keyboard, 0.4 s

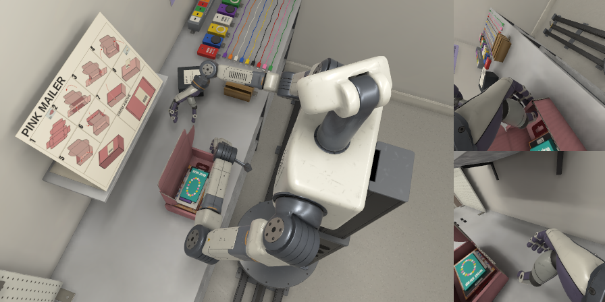R -157 1224 703, 0 70 -71, -100 1 1, 57, tips 15 11 124, 21 83 125, 4 83 125, -13 83 121, -27 85 109. L -21 1304 570, -39 92 -7, -33 -21 -92, 19, tips 15 -30 125, 21 -63 125, 4 -64 125, -12 -62 121, -28 -64 109. Base. Camera 2122, 1 91 42, 100 -1 0

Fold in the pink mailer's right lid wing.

R> d19 r1 s44 k4 e1 j4 x1 L> x19 thumb 1 -17 -6 index 0 9 -3 middle 0 5 -2 ring 0 4 0 little 0 4 0
